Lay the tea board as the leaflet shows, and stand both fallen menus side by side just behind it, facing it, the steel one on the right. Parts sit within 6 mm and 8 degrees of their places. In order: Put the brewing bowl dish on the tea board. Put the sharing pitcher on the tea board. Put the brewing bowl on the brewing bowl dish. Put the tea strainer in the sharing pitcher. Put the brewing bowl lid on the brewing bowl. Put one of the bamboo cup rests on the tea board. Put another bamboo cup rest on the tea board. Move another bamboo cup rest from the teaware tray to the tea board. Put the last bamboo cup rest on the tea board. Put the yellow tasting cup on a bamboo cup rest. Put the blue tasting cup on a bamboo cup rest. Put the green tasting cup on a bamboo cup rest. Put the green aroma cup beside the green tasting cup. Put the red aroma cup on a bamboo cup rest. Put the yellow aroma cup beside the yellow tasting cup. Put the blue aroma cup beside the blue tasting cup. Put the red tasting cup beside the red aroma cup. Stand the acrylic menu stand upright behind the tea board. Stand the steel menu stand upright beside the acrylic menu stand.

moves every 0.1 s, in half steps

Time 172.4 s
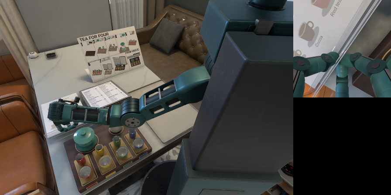C544 R408670369491599514553516417001t500486652i505503651m495503652e488619347

R500498502
hold
hold
R493498512510500506500
R485498524517500510500
R481498532522500513500
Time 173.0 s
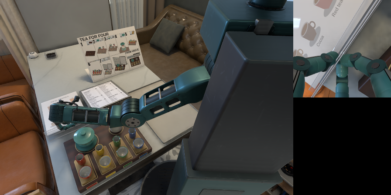C544 R406670373487597521552525418001t500485652i505503651m495503652e488619347

R478500536524500515500
R476500537525500516500
R476500537527502518500
R478502536530502519500t500527483
R481504530532500519500
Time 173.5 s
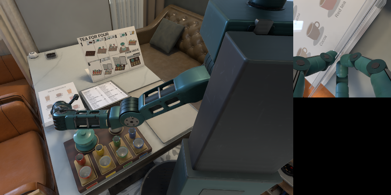C544 R399671383474586543546550427002t500484653i505503651m495503652e488618347

R493506512527498518500
R503508495522498515500i472484476
R510510483515500509500
R514512480509500504500
R515516480
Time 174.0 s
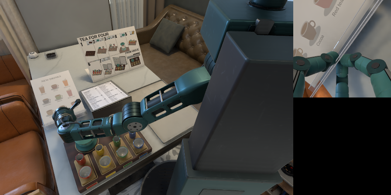C544 R400672382466577554541564435000t500486652i505503651m495503652e490621344

R515520480
R514522482t500524486
R513522484t500517490i478487483m524486481
R511518487495502497500t500505498i492495495m509495495
R511514487492500494500t500499500i501500500m499500500
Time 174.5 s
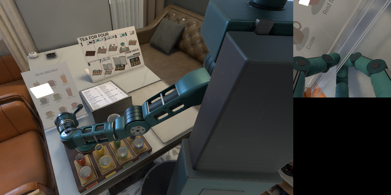C544 R402676377466578553541563434001t500487651i506503652m495503653e492623342

R508510492492500494500t500498501
R506508492492500494500t500501500
R507506494490500492500t500500499
R505504495488500493500t500499499i500500499m499500499
R505504495488502493500t500492499i508505499m492505499
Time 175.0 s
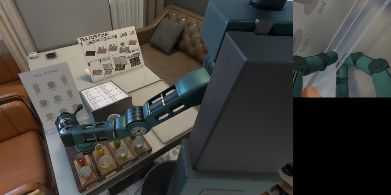C544 R404677375471584546545555429007t500483652i508505652m493504653e493625342

R505504495487502491500t500497500i504503500m494503500
R505502495485500491500t500492500i509505501m490506500
R504500493485500491500t500489500i509505501m491505500
R505502495485500491500t500489500
R501502498487500491500t500492500m495503500
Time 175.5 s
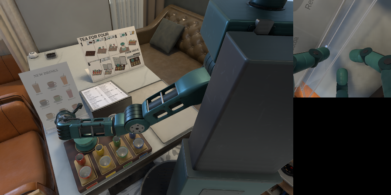C544 R405678373478591535548541423034t500469652i519511652m481511652e492623344

R501502498487500491500t500499500
R503506497485500491500t500501501
R501508498485500491500t500503501
R500508500488500493500t500503501
R502506500490500494500t500502501
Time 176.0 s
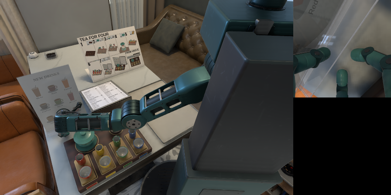C544 R406679372485596524551528419034t500471652i521512652m479512652e489620346

R502504500493500496500
R500502498
R500504498
hold
Rt500501499
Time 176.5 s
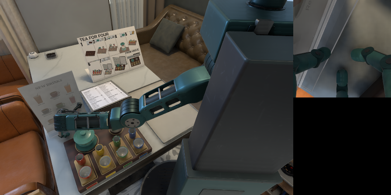C544 R406680372487597522551526418034t500472653i521512652m479512652e488619346

Rt500503499
Rt500504499
Rt500503500
hold
hold
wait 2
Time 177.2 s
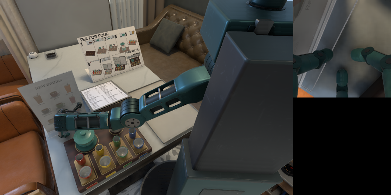C544 R406680372487597522551526418032t500476652i521512652m479512652e488619346

R501480496
R504456493498500500500t500505498i493496497m507496497
R506438492496498501500t500512495i485491493m515491493
R507424494494498501500t500501501i499500501m501500501
R507410494490498500500t500500501i499500500m500500501
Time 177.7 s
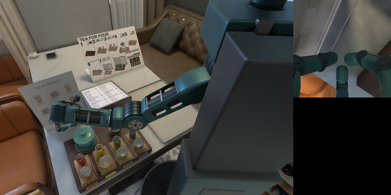C544 R407668370485597520552524418012t500483649i511506648m488507648e490622346

R507400494484496502500t500505499i494497498m505497498
R507396494482494502500t500498501i504502502m497502502
R507396494482494502500
R507394494482496502500
R506394499482496502500t500498501
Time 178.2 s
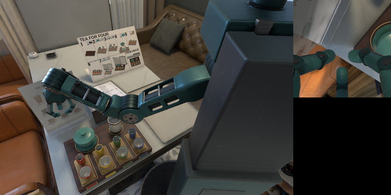C544 R409637368481598502555512417024t500479652i517510652m483510652e487617350

R504394501484496502500
R503394503486496501500
R504394509486496501500
R501398514488496501500
R494410524490498500500
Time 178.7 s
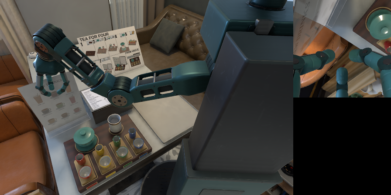C544 R409608370480597489558503419025t500479653i518510653m482510653e479601356

R485426537490498500500
R475458550
R469486555
R470504551499500502500
R473508542
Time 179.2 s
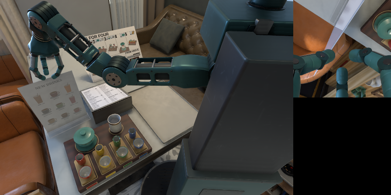C544 R402602383480597484559499419025t500479653i518510653m482510653e476586366

R485506524
R496502507
hold
hold
R496514499
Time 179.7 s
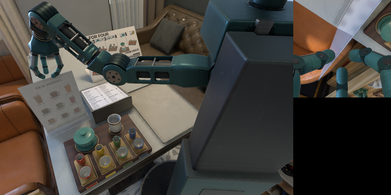C544 R401602385479597485559500419025t500479653i518510653m482510653e476585367

R493528498
R493532496
R495526495
R495522497
R496518499
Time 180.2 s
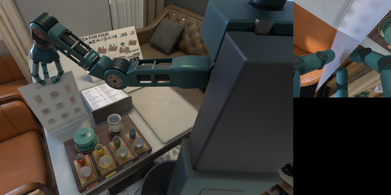C544 R399610384479597485559500419025t500479653i518510653m482510653e476589366

R498510499
hold
hold
Rt500503500i497498500m503498500
Rt500505500i495497500m505497500
R500500502t500505500
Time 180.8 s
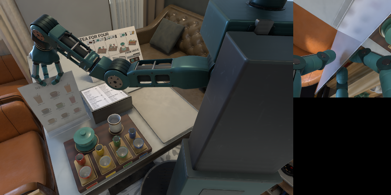C544 R399611384479597485559500419021t500481653i516509653m484509653e477589366

Rt500505500i495497500m505497500
Rt500505500i495497500m505497500
Rt500505500i495497500m505497500
Rt500505500i495497500m505497500
Ri495497500
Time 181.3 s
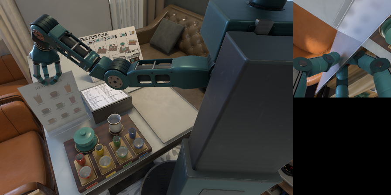C544 R399611384479597485559500419007t500488653i510506653m490506653e477589366

Rt500500499i494497499m501500499
Rt500506497i492495495m508495495
Rt500516491i481489486m520488486
Rt500526485i473484477m528484478
Rt500527482i472484475m528483476
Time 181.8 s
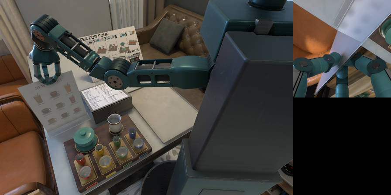C544 R399611384479597485559500419000t500489652i506503652m494503651e477589366

R500498500t500526483i473484476m527484477
hold
Rt500525484i473484477m526484478
Ri474484477m526484478
hold
Ri474483477m526483478
Ri474483477m526483478
Ri474483477m526483478
Rt500526483i474483477m525483478
Ri474483477m525483478
Ri474483477m525483478
R502496500i474483477m525483478
Ri474482477m525483478
Ri475482477m525483478
Ri475482477m525482479
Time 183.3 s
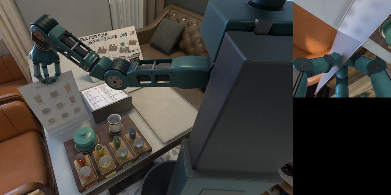C544 R399611384479597485559500419000t500489652i506503652m494503651e477589366

Ri475482477m525482479
R503492497i475482477m524482479
R508486492500502500500i475482477m524482479
R514486482i475482477m524482479
R520490474500504500500i475481477m524482479
R524496471i475481477m524482478
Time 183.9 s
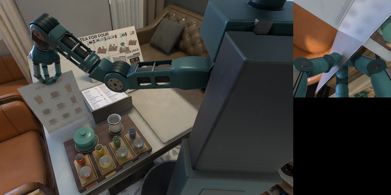C544 R401609380479597485557500418000t500489652i506503652m494503651e477592364

R524494471500504500500i475481477m524481478
R523496469500504500500i475481477m524481478
R522496472500504500500i476481477m524481479
R522500472500504498500i476481477m523481479
R519500477500504498500i476481477m523481479
